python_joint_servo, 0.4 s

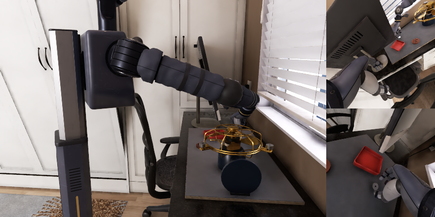R joints 69 24 -84 57 103 -49 -50, 666 -86 57, -1 0 -100, 34 94 0, 21, tips 15 22 125, 15 72 126, 6 43 74, -10 40 66, -22 39 59. L joints 82 98 -64 134 98 -65 8, 410 321 326, 0 0 -100, -87 49 0, 56, tips 15 -11 125, 24 -82 125, 6 -82 125, -10 -40 66, -22 -39 59. Torso joints 711. Base. Camera -117 -932 454, 41 89 -23, 91 -42 -2
right.servo_j([1.205, 0.422, -1.458, 1.003, 1.792, -0.862, -0.867])
right.gripper.move(0.021)
right.move_thumb(0.015, 0.022, 0.125)
right.move_index(0.015, 0.072, 0.126)
right.move_middle(0.006, 0.043, 0.074)
right.move_ring(-0.010, 0.040, 0.066)
right.move_little(-0.022, 0.039, 0.059)
left.servo_j([1.434, 1.711, -1.120, 2.334, 1.706, -1.127, 0.145])
left.gripper.move(0.056)
left.move_thumb(0.015, -0.011, 0.125)
left.move_index(0.024, -0.082, 0.125)
left.move_middle(0.006, -0.082, 0.125)
left.move_ring(-0.010, -0.040, 0.066)
left.move_little(-0.022, -0.039, 0.059)
torso.move(0.711)
base.move(0.000, 0.000, 0.000)

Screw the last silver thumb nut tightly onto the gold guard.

right.servo_j([1.196, 0.416, -1.455, 0.990, 1.791, -0.860, -0.882])
right.move_thumb(0.014, 0.022, 0.125)
right.move_little(-0.021, 0.039, 0.058)
left.move_thumb(0.015, -0.010, 0.125)
left.move_index(0.024, -0.082, 0.126)
left.move_little(-0.021, -0.039, 0.059)
